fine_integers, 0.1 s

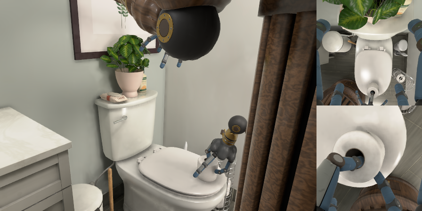R 524 -114 523, 33 15 -93, -85 -38 -36, 30, tips 0 -25 179, 136 0 166, 0 25 180, -136 0 166. L 816 97 1037, 31 34 -89, 95 -17 26, 195, tips 0 109 179, 110 0 179, 0 -109 179, -110 0 179. Camera -375 420 1167, 92 -24 -31, -25 -97 2
52418,-11437,52343,-23663,15352,-2850,3042,0,-2469,17878,13565,2,16552,-1,2533,17956,-13564,2,16553,81616,9727,103737,-22522,-19916,-7186,19540,0,10949,17901,10957,-22,17851,4,-10937,17931,-10976,24,17860

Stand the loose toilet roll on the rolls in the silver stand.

52449,-11451,52523,-23654,15348,-2859,1542,0,-1717,17551,12758,2,17056,-1,1381,17471,-12757,2,17057,81596,9721,103752,-22519,-19910,-7191,19540,0,10901,17957,10967,-23,17843,10,-10905,17928,-10944,25,17884
